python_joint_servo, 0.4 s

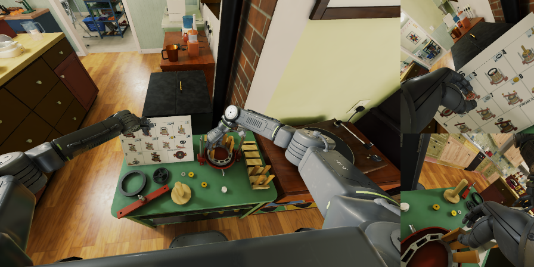R joints 58 29 -76 62 106 -71 -91, 517 -115 176, 0 2 -100, -37 93 1, 22, tips 12 22 104, 20 57 105, 5 57 105, -8 34 55, -18 33 48. L joints 63 44 -83 87 39 -53 63, 612 209 227, 1 -5 -100, -100 -6 -1, 20, tips 12 -23 105, 20 -55 106, 5 -56 105, -8 -33 56, -18 -33 50. Torso joints 864. Base. Head -6 52. Camera 131 -7 788, 62 -6 -79, -10 -99 0
right.servo_j([1.013, 0.503, -1.334, 1.085, 1.844, -1.235, -1.589])
right.gripper.move(0.022)
right.move_thumb(0.012, 0.022, 0.104)
right.move_index(0.020, 0.057, 0.105)
right.move_middle(0.005, 0.057, 0.105)
right.move_ring(-0.008, 0.034, 0.055)
right.move_little(-0.018, 0.033, 0.048)
left.servo_j([1.095, 0.759, -1.444, 1.514, 0.676, -0.921, 1.095])
left.gripper.move(0.020)
left.move_thumb(0.012, -0.023, 0.105)
left.move_index(0.020, -0.055, 0.106)
left.move_middle(0.005, -0.056, 0.105)
left.move_ring(-0.008, -0.033, 0.056)
left.move_little(-0.018, -0.033, 0.050)
torso.move(0.864)
base.move(0.000, 0.000, 0.000)
head.move(-0.101, 0.900)

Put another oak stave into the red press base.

right.servo_j([0.988, 0.735, -1.337, 1.370, 1.830, -1.046, -1.224])
right.gripper.move(0.024)
right.move_thumb(0.012, 0.021, 0.105)
right.move_ring(-0.008, 0.034, 0.056)
right.move_little(-0.017, 0.033, 0.049)
left.servo_j([1.096, 0.760, -1.444, 1.515, 0.676, -0.922, 1.095])
left.move_thumb(0.013, -0.023, 0.105)
left.move_index(0.020, -0.054, 0.106)
left.move_little(-0.017, -0.033, 0.050)
